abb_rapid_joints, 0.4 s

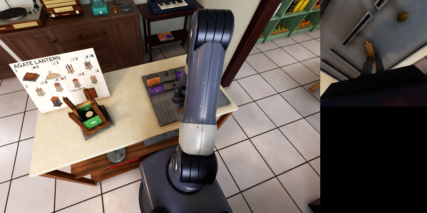R joints 23 49 105 1 26 2, 408 -146 24, 1 0 -100, -44 -90 -1, 13. Torso joints 535. Base. Camera 7 130 757, 52 -18 -84, -33 -94 0
MoveAbsJ [23.0,48.8,105.0,0.8,25.8,2.5], vmax, fine, tool0;
g_MoveTo 13.0;
Set_torso [534.7];
Set_base [0.0,0.0,0.0];

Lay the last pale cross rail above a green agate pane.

MoveAbsJ [23.0,45.8,105.4,0.7,28.4,2.6], vmax, fine, tool0;
g_MoveTo 0.0;
Set_base [0.0,0.1,0.0];
